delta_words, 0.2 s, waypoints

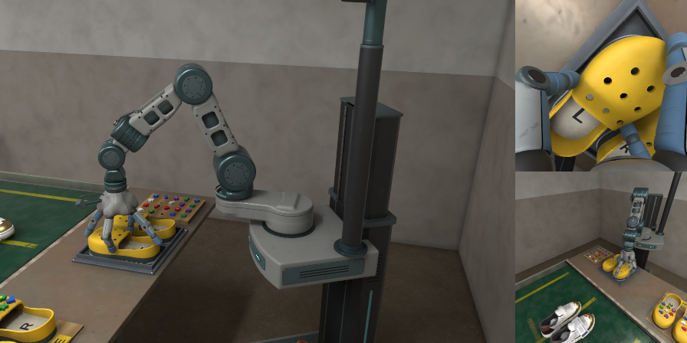R -385 681 1147, -1 100 0, 24 0 97, 79, tips 0 -48 157, 107 0 151, 0 50 157, -117 0 144. Base. Camera 722, 1 37 93, 100 -2 0

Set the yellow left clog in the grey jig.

R down 5 tipaway 0 close 15t500512498i493500504m500479495r507500505 B500500500
